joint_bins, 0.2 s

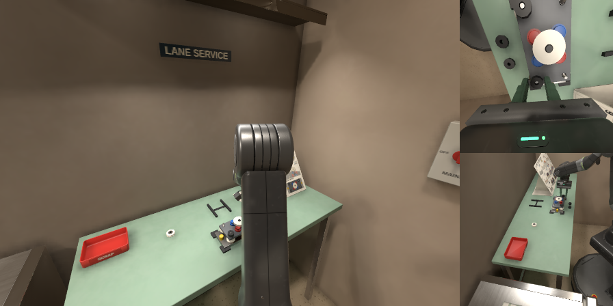R joints -19 33 84 0 63 -115, 546 100 62, 0 0 -100, 72 69 0, 33. Torso joints 344. Base. Camera -79 27 606, 90 27 -35, 29 -96 0

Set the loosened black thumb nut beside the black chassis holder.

128 128 128 128 128 219 76 128 128 128 128
